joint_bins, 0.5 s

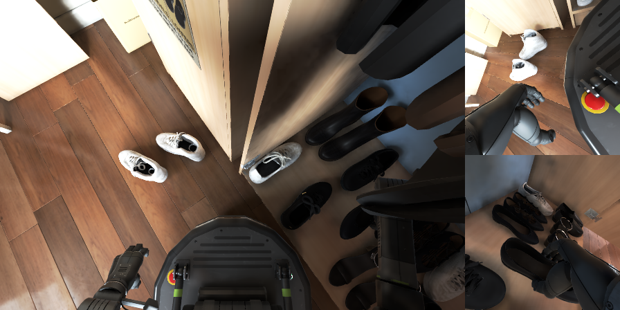R joints 9 16 18 98 -6 -97 133, 292 -482 153, 16 -3 -99, -81 -58 -11, 46, tips 15 19 124, 21 80 125, 4 80 125, -12 82 122, -27 85 110. L joints -40 12 4 122 -1 -34 8, 113 287 170, -33 12 -94, -94 1 33, 63, tips 15 -8 124, 21 -86 125, 4 -86 125, -13 -86 122, -27 -88 110. Torso joints 6. Base. Head 0 46. Camera 312 -1 869, 23 0 -97, 0 -100 0

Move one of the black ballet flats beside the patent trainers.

114 115 102 142 133 120 150 83 128 128 128 128 128 128 128 128 128 128 128 128 128 128 128 128 128 128 128 128 128 128 168 128 128 128 128 128 128 128 128 128 128 128 128 128 128 128 128 128 128 128 128 128
